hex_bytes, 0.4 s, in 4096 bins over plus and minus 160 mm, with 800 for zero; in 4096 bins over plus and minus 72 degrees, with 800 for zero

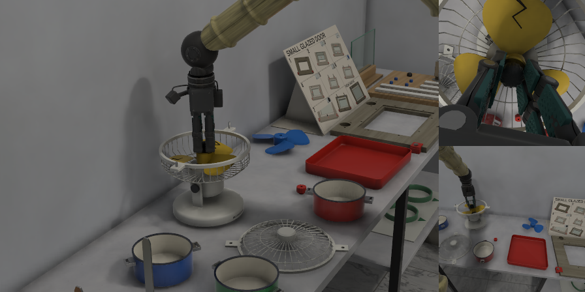R -52 630 1556, 1 100 1, 2 -1 100, 26. Camera 822, -1 38 92, 100 2 0

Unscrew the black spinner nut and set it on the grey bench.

7F880287C8057FE805DA6
